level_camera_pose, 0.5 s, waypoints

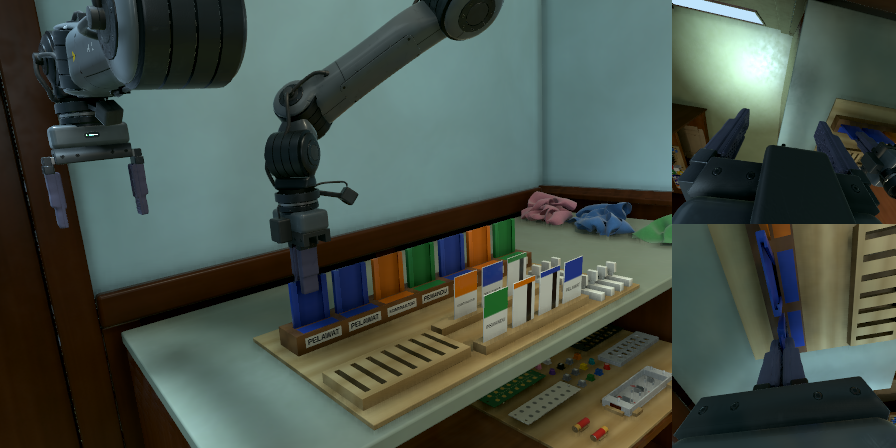R -70 245 743, 0 100 0, 57 0 -82, 7. L -340 90 677, 0 100 0, 82 0 57, 94. Base. Camera 349, -2 20 98, 100 9 0
R483561436500600500557500418007 L415522419500600500582500557094 B500500500

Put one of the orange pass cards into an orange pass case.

R483558436500600500557500418008
